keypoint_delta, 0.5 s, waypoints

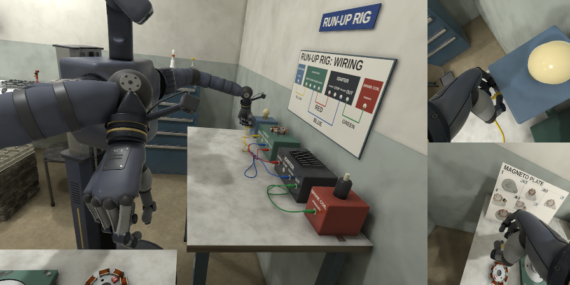R -78 275 285, 25 97 -3, -13 0 -99, 11, tips 17 28 106, 17 66 107, 6 43 74, -10 40 66, -21 39 59. L 262 453 1366, 23 88 -41, 3 -43 -90, 0, tips 18 -36 106, 19 -56 108, 6 -45 63, -10 -43 56, -22 -42 51. Base. Camera 494, 4 38 92, 99 -11 0

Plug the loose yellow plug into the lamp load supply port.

R500500500500500504499500495t500500500i500500500m500500500r500500500l500500500 L466472501513493494511500509t500507501i499493500m500500502r500500501l500500501 B500500500
